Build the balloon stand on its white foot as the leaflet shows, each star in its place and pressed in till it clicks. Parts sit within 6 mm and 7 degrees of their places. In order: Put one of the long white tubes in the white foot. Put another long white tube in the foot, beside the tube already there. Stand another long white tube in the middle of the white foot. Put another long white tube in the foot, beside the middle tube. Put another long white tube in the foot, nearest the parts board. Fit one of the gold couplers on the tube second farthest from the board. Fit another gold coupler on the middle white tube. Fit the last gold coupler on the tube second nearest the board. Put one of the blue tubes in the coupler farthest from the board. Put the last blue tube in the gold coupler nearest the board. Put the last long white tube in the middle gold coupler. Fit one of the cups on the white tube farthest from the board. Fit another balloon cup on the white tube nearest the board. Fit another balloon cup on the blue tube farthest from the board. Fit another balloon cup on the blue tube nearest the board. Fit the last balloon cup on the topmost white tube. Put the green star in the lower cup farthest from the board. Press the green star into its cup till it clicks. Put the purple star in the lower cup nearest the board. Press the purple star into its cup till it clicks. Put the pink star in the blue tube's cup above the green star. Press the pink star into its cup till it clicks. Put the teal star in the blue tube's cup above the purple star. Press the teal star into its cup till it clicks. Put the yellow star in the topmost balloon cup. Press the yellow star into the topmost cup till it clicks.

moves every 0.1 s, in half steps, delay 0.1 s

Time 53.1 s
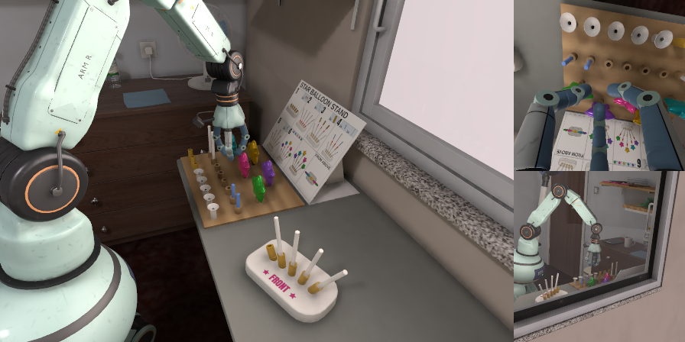C534 R481623457505600495503505600025t500480646i518510647m482510647e441504403

R462492596506510503500
R462490596506510503500
R462488598506510503500
R462488596506508503500
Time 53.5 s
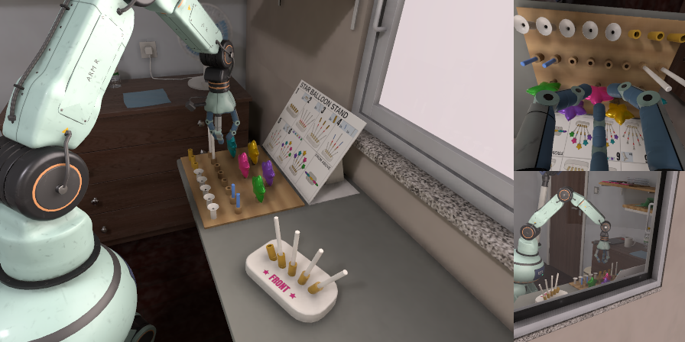C534 R472620481502600498512501599025t500480646i518510647m482510647e439511415

R465490592504506503500
R468494580504506503500
R474502567504504503500
R481512546
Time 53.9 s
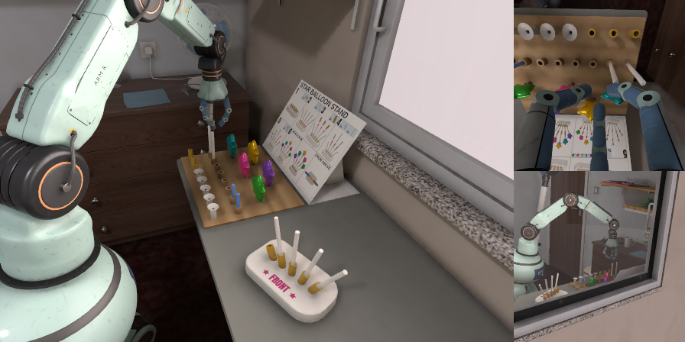C534 R465619497501600500516500599025t500480646i518510647m482510647e438517422

R488522527502502500500
R497516510
hold
R500500500
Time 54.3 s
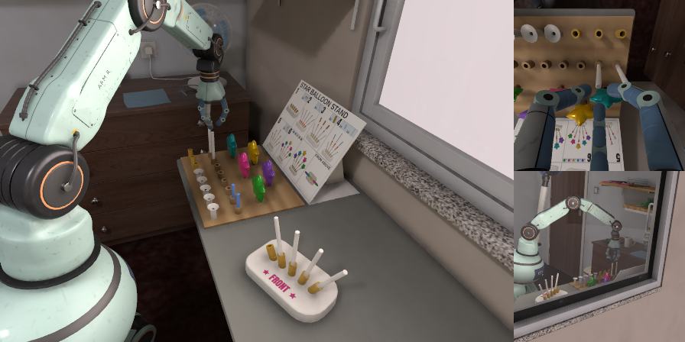C534 R463622502501600501517499599025t500480646i518510647m482510647e437522427

R500500500
R500502500
R500516500
R500534500500500502500
R500550500
